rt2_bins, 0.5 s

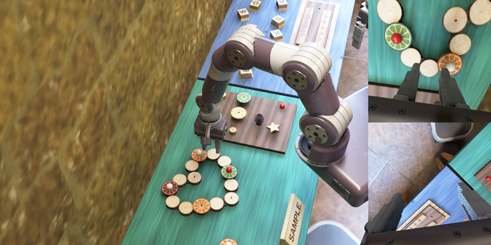R 313 -271 278, 0 0 -100, 0 100 0, 94. L 384 314 79, -1 0 -100, 81 59 -1, 35. Base. Camera -465 890 1376, 57 -33 -75, -56 -83 -7

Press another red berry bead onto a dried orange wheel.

0 128 128 128 128 128 128 0 138 38 134 129 127 154 159 128 128 128
